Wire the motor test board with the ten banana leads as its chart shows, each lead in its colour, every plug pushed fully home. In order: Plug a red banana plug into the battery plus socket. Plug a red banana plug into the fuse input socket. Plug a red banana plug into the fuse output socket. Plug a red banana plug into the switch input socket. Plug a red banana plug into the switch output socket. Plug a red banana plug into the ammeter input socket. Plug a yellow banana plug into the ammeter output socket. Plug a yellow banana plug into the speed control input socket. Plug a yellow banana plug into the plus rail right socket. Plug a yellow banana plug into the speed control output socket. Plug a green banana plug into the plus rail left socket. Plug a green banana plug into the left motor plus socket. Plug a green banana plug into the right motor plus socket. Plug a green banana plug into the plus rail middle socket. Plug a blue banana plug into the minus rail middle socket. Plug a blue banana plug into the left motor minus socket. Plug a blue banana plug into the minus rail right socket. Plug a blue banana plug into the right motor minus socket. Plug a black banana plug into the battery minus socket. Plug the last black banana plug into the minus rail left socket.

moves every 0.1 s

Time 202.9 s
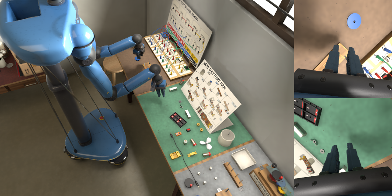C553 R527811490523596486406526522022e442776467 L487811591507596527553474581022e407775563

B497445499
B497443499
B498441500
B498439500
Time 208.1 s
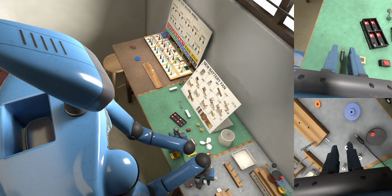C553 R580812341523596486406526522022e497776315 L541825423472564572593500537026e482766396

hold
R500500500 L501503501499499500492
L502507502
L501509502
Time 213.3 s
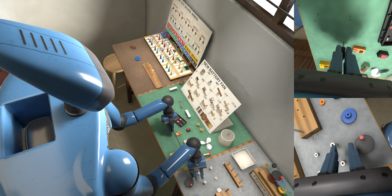C553 R572819350522583449402517486026e500773326 L539825428514593465593500538011e459775415

R488511516478486505500
R489510515480488504500
R491508511485491503500
R494505507491494503500
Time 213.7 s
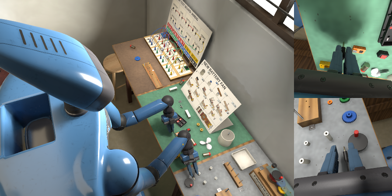C553 R568823356527568432406504467026e502769336 L539825428514593465593500538011e458775415

R497502503496497502500
hold
R500500500
hold
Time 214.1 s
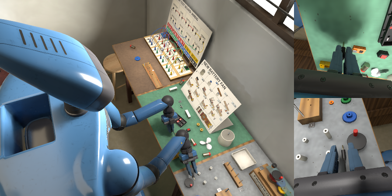C553 R567824357528564429407500463026e502768337 L539825428514593465593500538011e458775415

R500501500500500500492
R501504501
R503508501500499500500
R502509501
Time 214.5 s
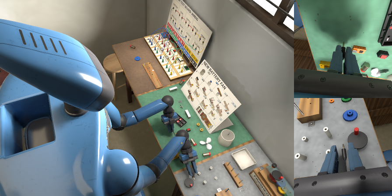C553 R568826357529564429407499462026e503768338 L539825428514593465593500538011e458775415

R501509500
R500508500
R500508500
R500509500
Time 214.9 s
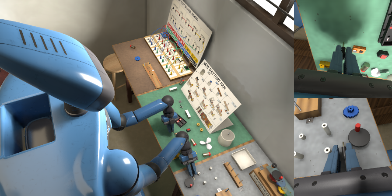C553 R568830357529564429408500462018e504767340 L539825428514593465593500538011e458775415

R499509500
R500506500
hold
hold
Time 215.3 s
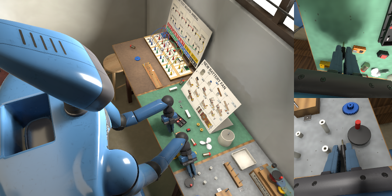C553 R568833357529564429408500462018e504766340 L539825428514593465593500538011e459775415

R500501500500500500483
hold
hold
R500501500501500500500
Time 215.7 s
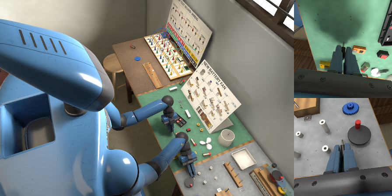C553 R568833357529564429407500462011e505766341 L539825428514593465593500538011e458775415

hold
hold
R500499500
R500496501
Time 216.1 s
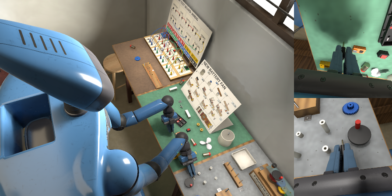C553 R568832357529564429408500462011e504766340 L539825428514593465593500538011e458775415

R499492502502501500500 L500498500
R499488504504503499500 L500497500
R498486506510506497500 L500494499
R497486509515510495500 L500491499
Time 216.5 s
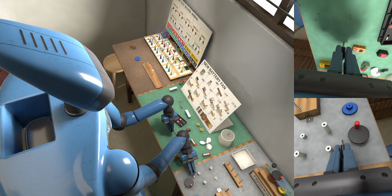C553 R567828359527570434406505467011e503768338 L540824428514593465593500538011e459775415

R497486510519513494500 L500489500
R498486511522514494500 L500488500
R498486511523515494500 L501487500500499500500
R498486511523515494500 L502488499499496499500
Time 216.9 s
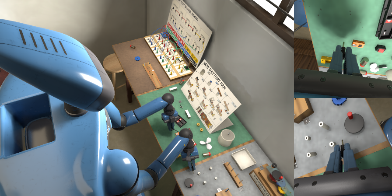C553 R566822364523586454403521491011e500771332 L540819428515593465592500539011e459775415

R500487512523514494500 L505489499498490498500
R503488514523514494500 L508491499498484497500
R505489515523515494500 L511492498497479495500
R507490515523515494500 L514493497496475494500
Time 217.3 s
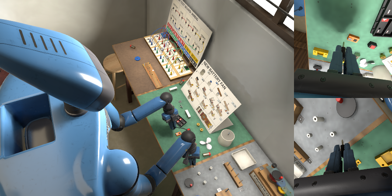C553 R567816370524595481406528522011e497773326 L543815427527590467581497558011e456776414

R507490514522514494500 L515492497496473493500
R507490515522514494500 L514492497497472493500
R506490514523514494500 L514493497497472494500
R506490514523514493500 L514493497496473494500
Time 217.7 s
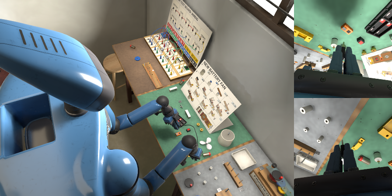C553 R570812377531595507417523550011e494775321 L550811426547586478550495587011e449778410

R506491514523515493500 L514493496496473493500
R505492514522514494500 L514493496496473493500
R504493513521513494500 L513493497497474494500
R504494513520513494500 L512494497497476495500
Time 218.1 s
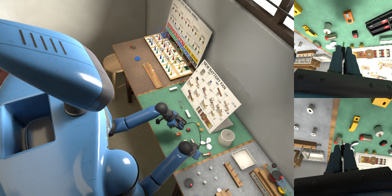C553 R573808383544585529432510573011e488777315 L556808424560580495511497599011e445778407

R503495510516510496500 L509495498497481496500
R502497506510506497500 L506497498498488497500
R501498503505503498500 L503498499499494498500
hold
